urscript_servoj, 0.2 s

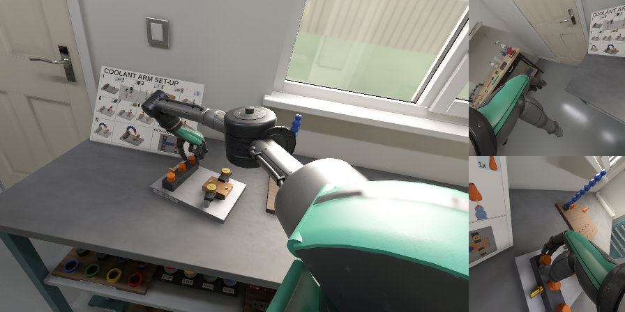R joints 97 40 -98 40 65 -102 123, 583 -511 71, 0 0 -100, -56 -83 0, 24, tips 13 27 124, 24 65 125, 6 68 125, -10 43 56, -22 42 51. L joints 122 -4 -48 55 50 -112 45, 556 -38 488, 0 0 -100, -100 0 0, 96, tips 15 12 123, 21 -106 124, 4 -106 125, -13 -107 122, -28 -104 102. Torso joints 199. Base. Head -53 26. Camera 136 -73 487, 45 -72 -53, -79 -60 15
servoj([1.6871, 0.6984, -1.7073, 0.7044, 1.1367, -1.7821, 2.1474]) # right
rq_move(191) # right
set_thumb([0.013, 0.027, 0.124]) # right
set_index([0.024, 0.065, 0.125]) # right
set_middle([0.006, 0.068, 0.125]) # right
set_ring([-0.010, 0.043, 0.056]) # right
set_little([-0.022, 0.042, 0.051]) # right
servoj([2.1210, -0.0684, -0.8446, 0.9563, 0.8696, -1.9566, 0.7780]) # left
rq_move(0) # left
set_thumb([0.015, 0.012, 0.123]) # left
set_index([0.021, -0.106, 0.124]) # left
set_middle([0.004, -0.106, 0.125]) # left
set_ring([-0.013, -0.107, 0.122]) # left
set_little([-0.028, -0.104, 0.102]) # left
set_torso([0.199])
set_base([0.000, 0.000, 0.0000])
set_head([-0.9319, 0.4597])

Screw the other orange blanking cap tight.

servoj([1.7461, 0.8978, -1.7821, 1.0824, 1.0737, -1.6390, 1.9918]) # right
rq_move(179) # right
set_thumb([0.014, 0.025, 0.124]) # right
set_index([0.024, 0.069, 0.125]) # right
set_middle([0.006, 0.070, 0.125]) # right
set_ring([-0.010, 0.042, 0.058]) # right
set_little([-0.022, 0.041, 0.052]) # right
servoj([2.1186, -0.0672, -0.8449, 0.9600, 0.8695, -1.9571, 0.7794]) # left
set_base([0.000, 0.000, -0.0001])
